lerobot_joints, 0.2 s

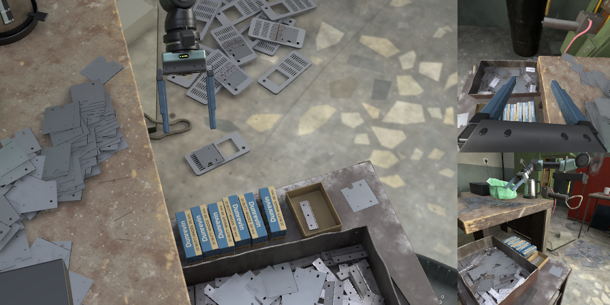R joints 13 -40 8 129 53 -63 110, 336 51 918, 65 48 -59, 61 -79 3, 76. Torso joints 722. Camera 1046 576 2056, -49 -31 -81, -51 86 -2
{"j1.pos": 13.2, "j2.pos": -39.7, "j3.pos": 7.5, "j4.pos": 129.4, "j5.pos": 53.3, "j6.pos": -62.6, "j7.pos": 110.0, "grip.pos": 95, "t1.pos": 722.2}

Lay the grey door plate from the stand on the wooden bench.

{"j1.pos": 13.3, "j2.pos": -43.0, "j3.pos": 5.1, "j4.pos": 128.7, "j5.pos": 52.0, "j6.pos": -59.3, "j7.pos": 108.1, "grip.pos": 50, "t1.pos": 722.2}
